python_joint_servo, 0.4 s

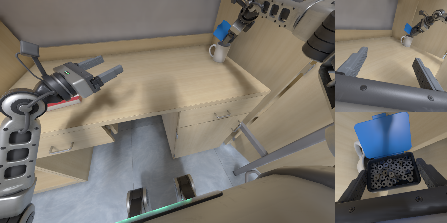R joints 101 43 -101 39 -99 50 -34, 702 -513 155, 68 -27 -68, 33 -72 61, 92. L joints 20 27 -12 125 -115 45 -17, 483 81 171, 64 -77 0, -77 -64 0, 88. Torso joints 239. Camera 114 -19 347, 62 -15 -77, -24 -97 0
right.servo_j([1.768, 0.754, -1.764, 0.676, -1.722, 0.873, -0.599])
right.gripper.move(0.092)
left.servo_j([0.343, 0.468, -0.207, 2.180, -2.012, 0.787, -0.300])
left.gripper.move(0.088)
torso.move(0.239)

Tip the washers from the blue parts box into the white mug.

right.servo_j([1.724, 0.712, -1.728, 0.562, -1.676, 0.776, -1.058])
right.gripper.move(0.082)
left.servo_j([0.342, 0.468, -0.207, 2.181, -2.011, 0.787, -0.301])
